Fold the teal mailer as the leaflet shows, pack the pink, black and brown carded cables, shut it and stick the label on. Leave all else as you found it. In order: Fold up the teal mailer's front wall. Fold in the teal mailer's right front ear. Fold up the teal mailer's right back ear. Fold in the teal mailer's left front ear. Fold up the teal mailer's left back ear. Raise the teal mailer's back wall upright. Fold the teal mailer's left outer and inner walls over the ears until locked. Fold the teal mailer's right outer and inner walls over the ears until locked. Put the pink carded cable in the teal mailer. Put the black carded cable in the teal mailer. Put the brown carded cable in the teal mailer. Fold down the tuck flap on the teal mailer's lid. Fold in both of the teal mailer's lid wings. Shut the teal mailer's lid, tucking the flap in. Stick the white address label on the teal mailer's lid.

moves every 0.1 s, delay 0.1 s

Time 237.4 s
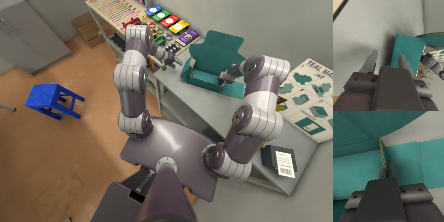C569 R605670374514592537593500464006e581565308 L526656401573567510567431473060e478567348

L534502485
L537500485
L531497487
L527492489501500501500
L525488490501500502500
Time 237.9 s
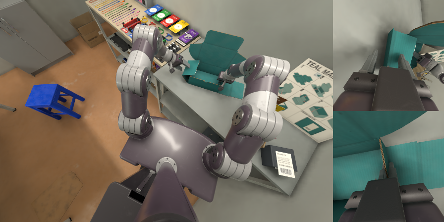C569 R605670375515592537593500464006e581566308 L541656395573568510568431473060e488564344

L525485491501501505500
L525487492501501508500
L522495494501502513500
L518503496502504517500
L513509499502504518500
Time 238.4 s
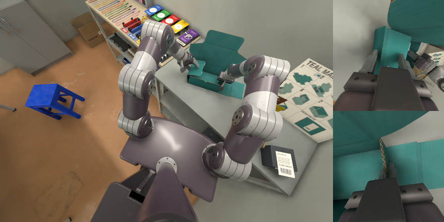C569 R605670375515592537593500464006e581566309 L554652391561579510577444470061e499559339

L507512501502503519500
L503514502504501519500
L501513503505500517500
L498510506506502514500
L494509508506504512500
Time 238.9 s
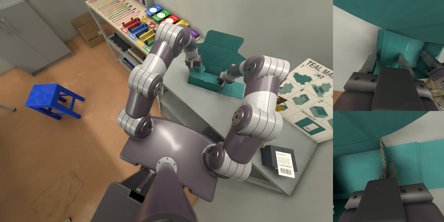C569 R605670375515592537593499464006e580566309 L556658392532594513590474464060e508562338

L494513508507501511500
L496517506509498512500
L495515505511496512500
L493510506512495512500
L495507513510498511500
